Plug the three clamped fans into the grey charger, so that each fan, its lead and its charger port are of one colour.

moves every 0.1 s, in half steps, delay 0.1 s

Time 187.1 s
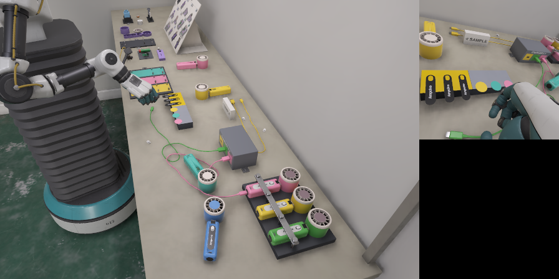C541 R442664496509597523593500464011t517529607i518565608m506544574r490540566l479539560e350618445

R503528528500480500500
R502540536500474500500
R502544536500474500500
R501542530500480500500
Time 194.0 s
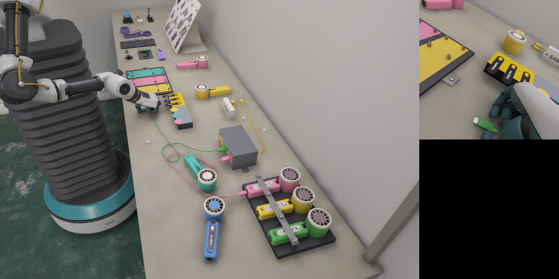C541 R439682504490597523591500542007t518531606i518562608m506543574r490541566l479540559e358614440

Ri501495500
Ri501495500
Rt500498500i501495500
Ri499500500
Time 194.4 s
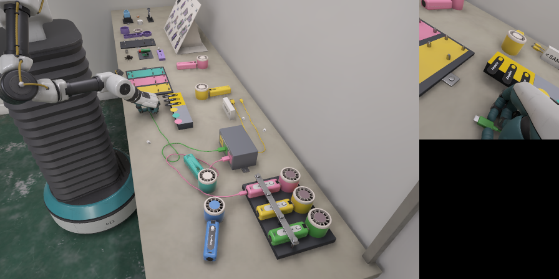C541 R440682504490597523591500542003t518533606i519558608m506543574r490541566l479540559e358614440

Rt500501500i500498499
Rt500506498i500496498m500500497r500500497l500500498
Rt501508497i501494497
Rm500500497r500500497l501500497
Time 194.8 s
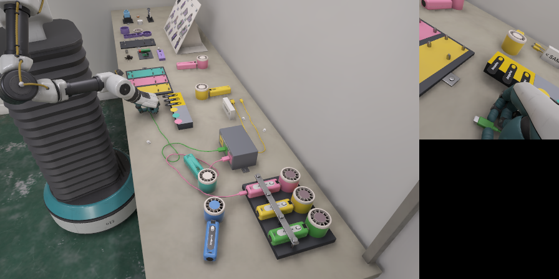C541 R439682504490597523591500542001t518534605i519557607m506544572r490541564l479540558e358614440

Rt500507498i501493497m500500497r500500497
Rm500500497l501501498
Rm500500497r500500497l500500498
Rm500500497r500500497l500500498
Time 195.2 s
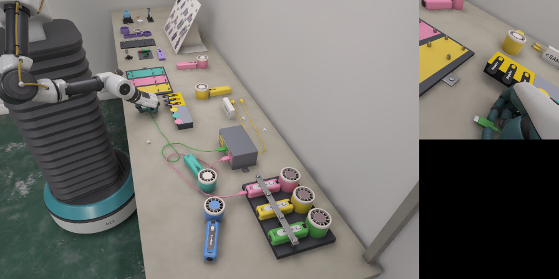C541 R439682504490597523591499541001t518534606i518557607m506544568r490541561l479540555e358614440

Rt501508496i502492496m500500497l500500498
R498496500i502491496m500500497r500501497l500501498
R500490500m500500497l500501498
R500480502t500507497i501492496m500501498
